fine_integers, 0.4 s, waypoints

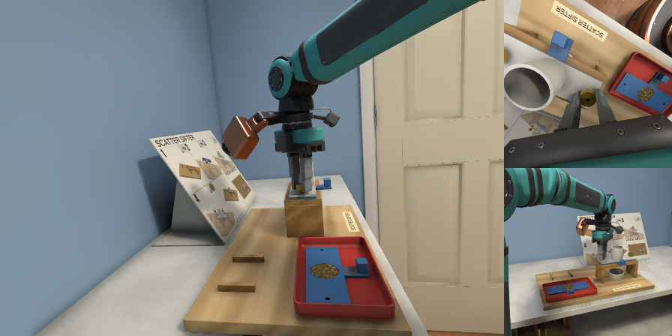R 653 60 134, 0 0 -100, -100 -6 0, 25. Camera 162 400 279, 90 -41 -16, -43 -90 -10
65344,6005,13409,22893,-21503,-56,2519

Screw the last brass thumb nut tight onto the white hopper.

65300,5990,13315,10413,-29639,-57,1523
